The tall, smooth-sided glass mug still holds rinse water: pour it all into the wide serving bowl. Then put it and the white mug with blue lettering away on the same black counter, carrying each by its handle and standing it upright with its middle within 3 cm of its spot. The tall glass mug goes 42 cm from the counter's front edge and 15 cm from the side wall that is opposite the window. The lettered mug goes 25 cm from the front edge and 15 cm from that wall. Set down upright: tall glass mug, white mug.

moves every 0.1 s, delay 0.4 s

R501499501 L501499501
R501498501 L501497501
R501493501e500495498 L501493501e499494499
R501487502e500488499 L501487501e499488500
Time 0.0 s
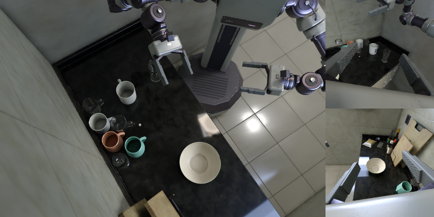C573 R517711338538534414421465450104e457721435 L580727349403516520522512597104e696750359

R501480502e500481499 L501481502e499481500
R501476502e500478498 L501476502e499477499
R501471501e501475494 L501471502e498474497
R501473501e501477495 L501473501e498476498
R501474501e501477496 L501475501e498477499
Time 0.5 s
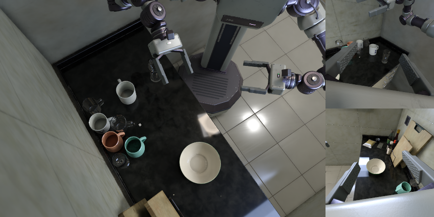C573 R517707338538534414420465450104e457719434 L580724348403516520522511597104e696748359

R501476501e500477498 L501476501e499477500
R501475501e500476498 L501475501e499475499
R501475502e500476498 L501475501e499476499
R501475502e500477498 L501475501e499476499
R501476501e500478498 L501476501e499477499
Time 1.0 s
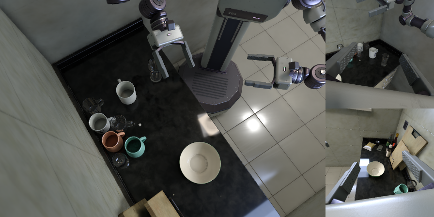C573 R517694338538534414421465450104e458707434 L580711348403516520522512597104e695736358

R501478501e500479498 L500478501e499479500
R501477501e500478498 L501478501e499478500
R501475501e500477498 L501476502e499476500
R501474502e500476498 L501474502e499475499
R502476502e500477499 L501476502e499477499
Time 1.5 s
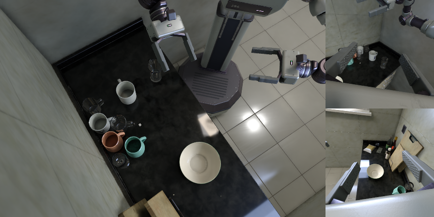C573 R517682338538534414421465450104e458695434 L580699348403516520522512597104e696724358

R501478502e500479498 L501478501e499479499
R501480501e500481499 L501481501e499481500
R501485501e500484501 L501486501e500483502
R501492501e499490501 L501492501
hold
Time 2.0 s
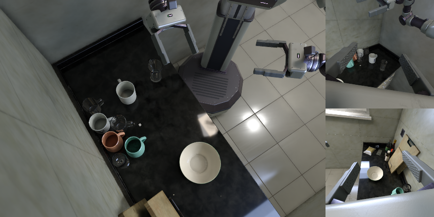C573 R517671338538534414421465450104e458683434 L580687349403516520522512597104e696712358

hold
hold
hold
hold
R502503497500502497460
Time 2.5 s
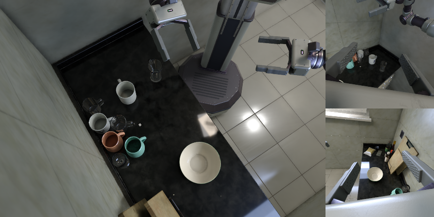C573 R517666338538534414420465450104e457677435 L580683349403516520522511597104e696705359

R502509492500505493460
R502516487501508489460
R502521483501510486460
R502524482501511484460
R502525482500511483460
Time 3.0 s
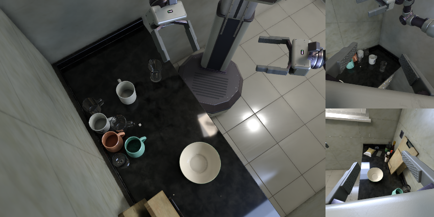C573 R518667337538533414419467452099e457677435 L580683348403516520522512597104e696705359

R501524484500511483460 L501499502
R501525485500511483460
R501525486500511483500
R501525487500511482500
R500524488500510482500
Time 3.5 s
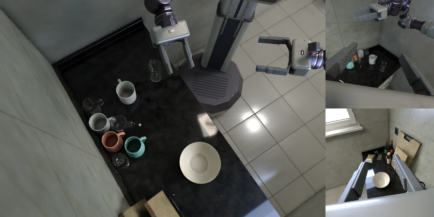C573 R518678327530526408406490467056e458685433 L580683348403516520522511597104e696705359

R499524490500510483500
R498525492499510483500
R499524493499510482500
R498524495499510482500
R497524496499510482500
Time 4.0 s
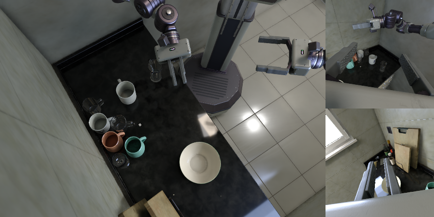C573 R518690321520519404403517483020e461698431 L580683348403516520522511597104e696705359

R497525497499510482500
R497524499498510482500
R496524501498509482500
R495524502498509482500
R495523504498510482500
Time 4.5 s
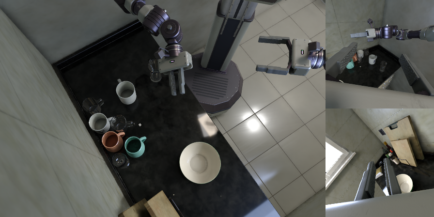C573 R516704317507513401413549500020e467716432 L580683348403516520522512597104e696705359

R495524505498510482500e530535508
R494523507498510482500e529531510
R494522508498509482500e530529511
R494521510498509482500e532528512
R493521512497510482500e532525512
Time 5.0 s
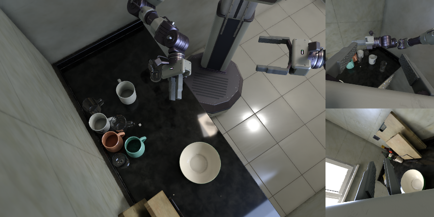C573 R514717317495510401434574511020e480735437 L580683348403516520522512597104e696705359

R493521513497510482500e530522513
R493521514497509482500
R493521515497509482500
R492520517497510482500
R492520518497510482500
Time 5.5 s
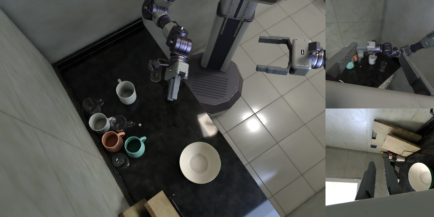C573 R511727321484510402459590516020e494749443 L580683348403516520522511597104e696705359

R493519519496510482500
R492519521496510482500
R492518522496510483500
R492518522496510483500
R492518523496510483500
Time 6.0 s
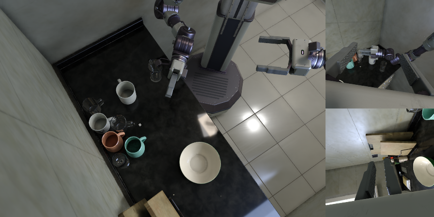C573 R507739329470512405495599514020e507757451 L580683348403516520522511597104e696705359

R491518524496511483500
R491517525495511483500
R492517526495511483500
R492516527495511483500
R491516527495511484500
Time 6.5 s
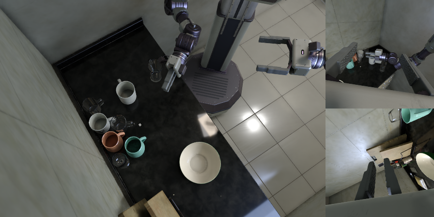C573 R503749340458516410527596505020e519761460 L580683348403516520522511597104e696705359

R492516527494511484500
R492516528494512484500
R492516529494512484500
R492516529494512484500
R492516530494512485500
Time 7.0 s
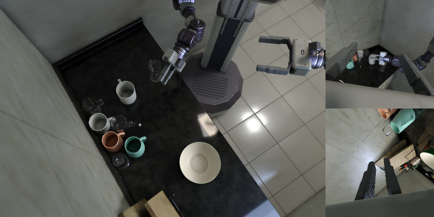C573 R499757352448522418553584489020e529762469 L580683348403516520522512597104e696705359

R493515530494512485500
R493516530493513485500e510496514
R493516530493513485500e509496514
R493516531493513486500
R493516531493513486500
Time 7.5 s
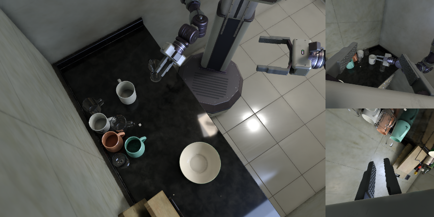C573 R496765365440528426568567471020e537761478 L580683348403515520522511597104e696705359

R494517532493513486500
R494517531493513486500
R494518532493514487500
R495520532492514487500
R496522532492514487500
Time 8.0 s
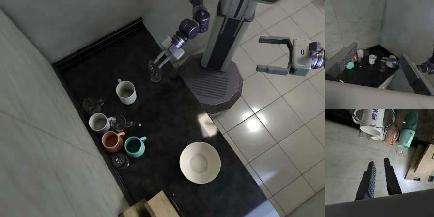C573 R493774381432537437573541446020e542758486 L580683348403516520522511597104e696705359

R496525532492514487500
R497528532492514488500
R499532529493512490500
R500533523495510492500
R501531515497506494500e496498503
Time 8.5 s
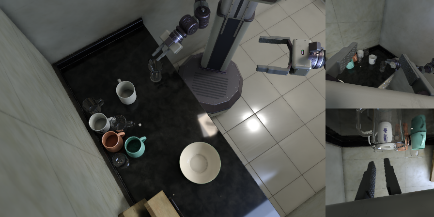C573 R491782395428545447566519427020e546754494 L580683348403515520522511597104e696705359

R502525509498503497500e495500501
R502515504
hold
hold
hold
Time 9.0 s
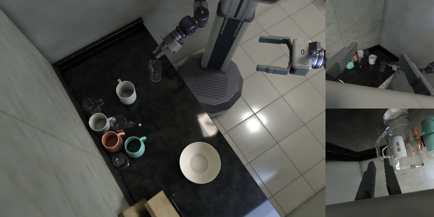C573 R490798407426551455552501415020e547751499 L580683349403516520522512597104e696705359

hold
hold
R499499502
hold
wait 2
R493504497500499500500
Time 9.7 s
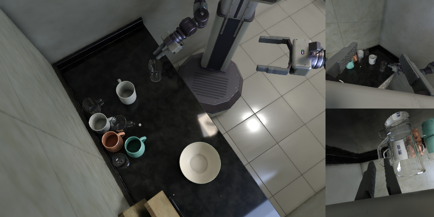C573 R491801408426551455552500414020e547751499 L580683348403516520522512597104e696705359

R486509493500498500500
R482511491
R483511492500499499500
R486509493
R488508493500499500500
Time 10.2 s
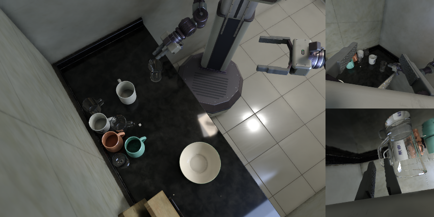C573 R489802407427551455553500415020e546751499 L580683348403515520522512597104e696705359

R489507494
R490507495
R493504496
hold
hold
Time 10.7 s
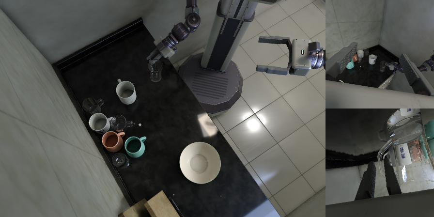C573 R482807403428551454554500416020e538753496 L580683348403516520522511597104e696705359

hold
hold
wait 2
R501500501
hold
hold
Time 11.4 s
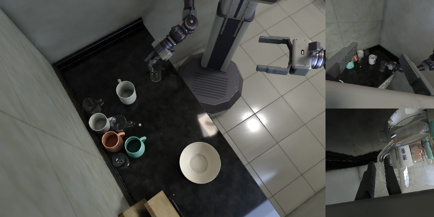C573 R479809402428551454554500416020e536754494 L580683348403516520522511597104e696705359

hold
R500500501500500500480
hold
hold
hold
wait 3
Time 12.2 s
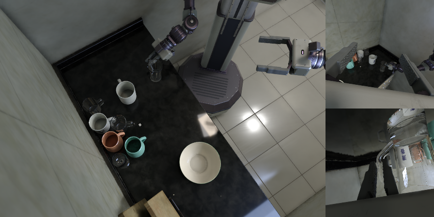C573 R480809402428551454554500416015e536754494 L580683348403516520522511597104e696705359

hold
R499496501
R499488499
R500481490501499500500
R501478478499498500500
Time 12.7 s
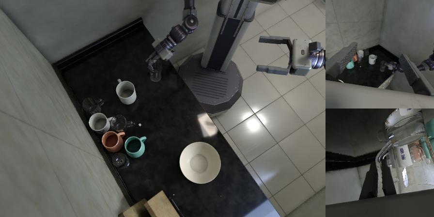C573 R480809401428551453554498416010e536754494 L580683348403515520522512597104e696705359

R504479466498496500500
R506482455498494500500
R508485448498492500500
R509488444499491500500e488512462
R511490443499490499500
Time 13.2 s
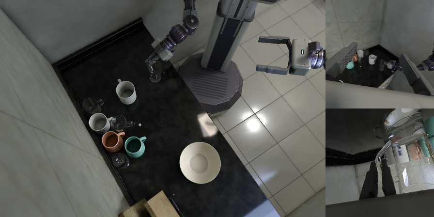C573 R480802396429552453556501417010e536755492 L580683349403516520522512597104e696705359

R511491443499488499500
R512491443499487499500
R512490444500487500500
R513490444500486500500
R514489444500485500500
